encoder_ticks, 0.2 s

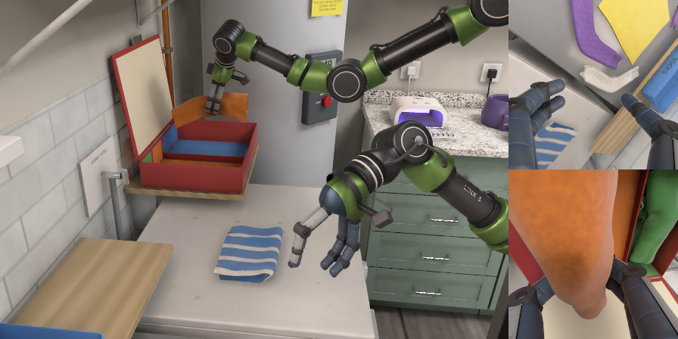R joints 9 50 62 -30 -89 -103, 780 -369 219, 26 12 -96, -7 99 10, 14, tips 0 -30 145, 12 0 147, -12 4 147. L joints -1 -13 139 -41 -69 -145, 463 323 194, 36 31 -88, 68 56 47, 69, tips 0 43 145, 12 -42 147, -12 -43 147. Torso joints 670. Base. Camera 488 916 628, 11 -90 -42, -99 -13 1
2154,2613,2758,1706,1031,877,14,0,-30,145,12,0,147,-12,4,147,2035,1899,3629,1585,1258,393,69,0,43,145,12,-42,147,-12,-43,147,670,0,0,2048

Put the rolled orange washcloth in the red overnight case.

2158,2631,2712,1703,1052,904,0,0,-23,144,12,-6,144,-12,-1,144,2035,1899,3629,1585,1258,393,69,0,43,145,12,-43,147,-12,-43,147,670,0,0,2048
